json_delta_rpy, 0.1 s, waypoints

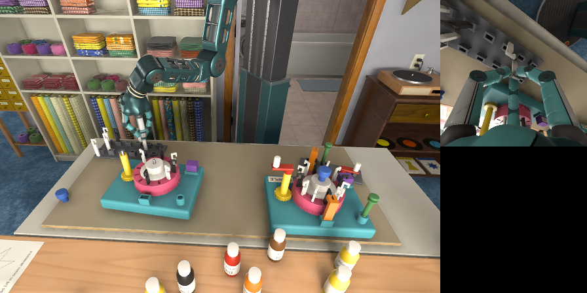R 468 80 92, 0 0 -100, -84 54 0, 12, tips 0 -15 152, 12 7 152, -13 7 152. Base. Camera 570 830 559, -39 -70 -59, -87 49 0

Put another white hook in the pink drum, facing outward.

{"arm": {"position": {"x": 0.0, "y": 0.0, "z": 0.1}, "rotation": {"roll": 0.2, "pitch": 0.4, "yaw": 0.0}, "grip": 0.03, "thumb": {"thumb_x": 0.0, "thumb_y": 4.0, "thumb_z": 0.0}, "index": {"index_x": -4.0, "index_y": -2.0, "index_z": 0.0}, "middle": {"middle_x": 1.6, "middle_y": -0.8, "middle_z": -0.1}}, "base": {"forward": -0.3, "left": 0.0, "turn_left": 0.0}}
